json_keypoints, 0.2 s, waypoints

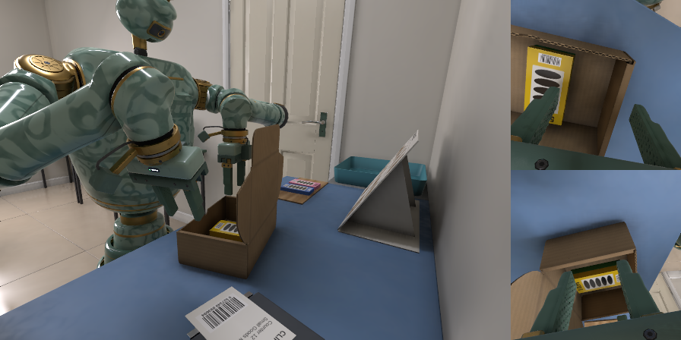R 512 -203 154, -11 40 -91, -96 -27 0, 44. L 427 39 121, 1 -1 -100, -28 96 -1, 74. Base. Camera 841 -467 328, -55 80 -24, 82 57 2
{"right": {"points": [525.6, -250.8, 262.8, 543.0, -194.0, 153.8, 481.5, -211.3, 153.7]}, "left": {"points": [426.3, 39.5, 240.8, 414.3, 84.0, 120.4, 440.3, -6.4, 121.2]}, "base": [0.0, 0.0, 0.000]}

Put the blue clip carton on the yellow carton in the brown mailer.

{"right": {"points": [525.0, -250.6, 263.1, 542.7, -193.9, 154.0, 481.2, -211.1, 153.8]}, "left": {"points": [419.0, 96.0, 243.3, 406.0, 140.9, 123.2, 432.0, 50.5, 123.4]}}
